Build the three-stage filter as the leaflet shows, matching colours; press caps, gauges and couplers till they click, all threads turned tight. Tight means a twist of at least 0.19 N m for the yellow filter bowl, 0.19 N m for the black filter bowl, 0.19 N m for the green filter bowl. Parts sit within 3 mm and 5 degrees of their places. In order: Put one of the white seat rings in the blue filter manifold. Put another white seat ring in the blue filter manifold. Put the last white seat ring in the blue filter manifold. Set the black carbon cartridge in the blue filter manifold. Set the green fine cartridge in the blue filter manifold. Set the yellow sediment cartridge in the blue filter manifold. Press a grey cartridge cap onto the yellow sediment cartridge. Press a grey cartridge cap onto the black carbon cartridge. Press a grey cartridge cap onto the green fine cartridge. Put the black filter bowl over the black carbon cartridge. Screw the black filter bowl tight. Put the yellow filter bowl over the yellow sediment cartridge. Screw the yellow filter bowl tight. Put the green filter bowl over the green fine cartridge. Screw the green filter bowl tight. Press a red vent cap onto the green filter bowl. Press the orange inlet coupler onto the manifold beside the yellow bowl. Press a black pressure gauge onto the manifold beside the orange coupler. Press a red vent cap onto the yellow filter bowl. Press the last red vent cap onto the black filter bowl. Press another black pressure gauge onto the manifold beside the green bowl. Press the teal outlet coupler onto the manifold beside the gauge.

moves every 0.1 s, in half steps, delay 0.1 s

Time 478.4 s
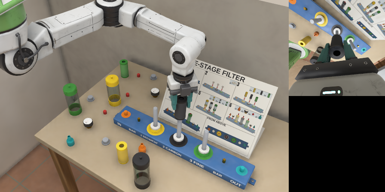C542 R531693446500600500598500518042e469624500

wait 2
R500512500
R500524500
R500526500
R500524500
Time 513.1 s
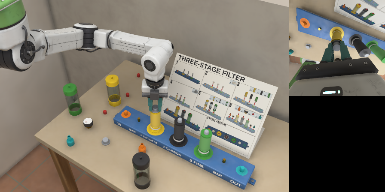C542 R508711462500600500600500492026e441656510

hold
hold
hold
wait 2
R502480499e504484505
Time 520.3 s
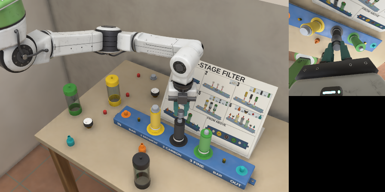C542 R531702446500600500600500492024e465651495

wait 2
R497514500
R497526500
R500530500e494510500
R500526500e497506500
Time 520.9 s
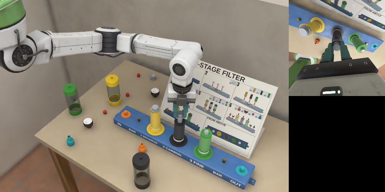C542 R530706446500600500600500492024e464653495

R500522500
R500520500
R500520500
R500520500
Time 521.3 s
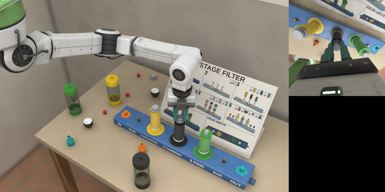C542 R530710446500600500600500492024e464655495

R500524500
R498530501
R498532501
hold
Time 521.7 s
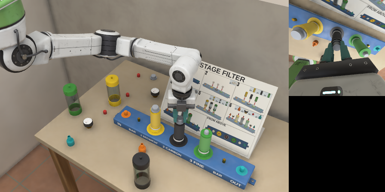C542 R531711446500600500600500493025e464655495

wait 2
R498522501
R498514501
R498504501
R498498501
R498496501
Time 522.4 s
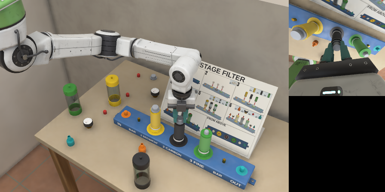C542 R531711446500600500600500492024e464655495

hold
hold
R500496500500502500515
hold
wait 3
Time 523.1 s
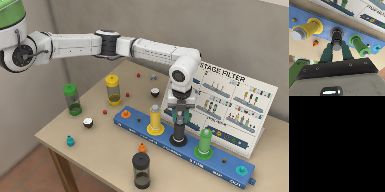C542 R531711446500600500600500492039e464655495

hold
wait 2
R498480501500498500500
R495460507500496500500
R487440525500490500500
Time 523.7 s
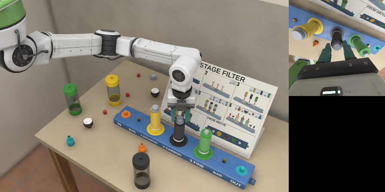C542 R530708446500600500600500493039e464653496

R476434545497484500500
R467452569494476500500e448486550
R456484583493470501500e428502552
R454508590492466499500
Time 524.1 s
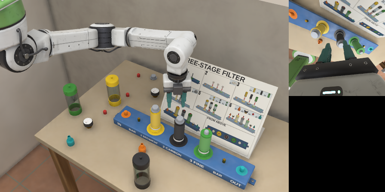C542 R525697458501600497600499506039e454651505

R454522590492466499500
R457532591492468499500
R460536588493468498511
R464538590493468498500
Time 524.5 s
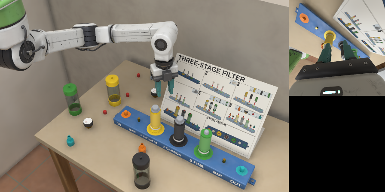C542 R515702477503600491595500531039e435658512

R469538593495468497500
R474538595495466497500e437518510
R478538596495466497500
R483538597495466497500
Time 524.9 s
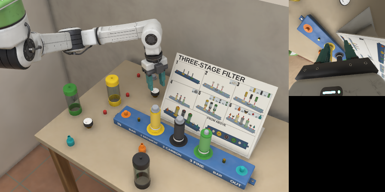C542 R509710497508599488585500553050e421663513

R489536597493468495500
R493536599495468494500
R497538600496468495500
R503536601498468494500
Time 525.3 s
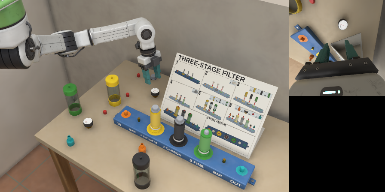C542 R507719518514598485570500572050e417665513

R507536600496468493500e511496501
R509538598496468493500e520492501
R509540598498468494500
R509542596498468494500
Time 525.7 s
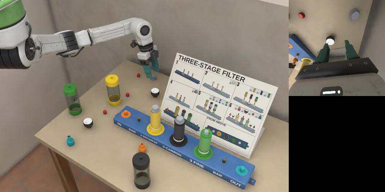C542 R508727539522597486551501586050e421664512

R510542587499472493500
R508540562500480494500
R505534536503488497500
R505518515
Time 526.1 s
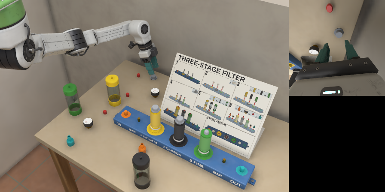C542 R509736555527596489535501594050e430663511

hold
R503498500500500500500
hold
hold
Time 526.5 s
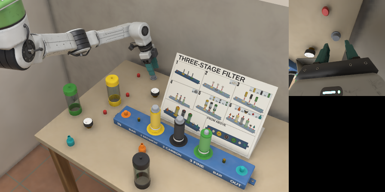C542 R509738556528596490534500594050e431663511

hold
hold
R500518500
R500534500
R502544499
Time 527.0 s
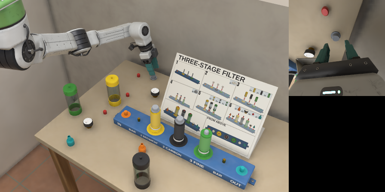C542 R509740556528596490534500594050e433663510

R502540499
R500524500
R500508500
hold
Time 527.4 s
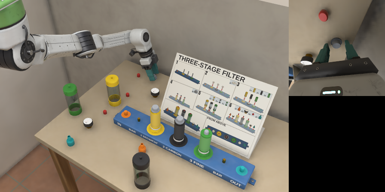C542 R509747556528596490534500594050e437664508

R499500498500500500462
hold
R500498500
hold
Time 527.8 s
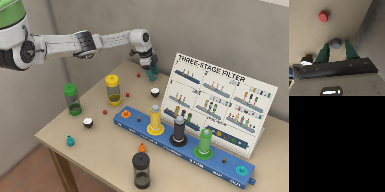C542 R509747556528596490534500594050e437664508

hold
hold
hold
hold
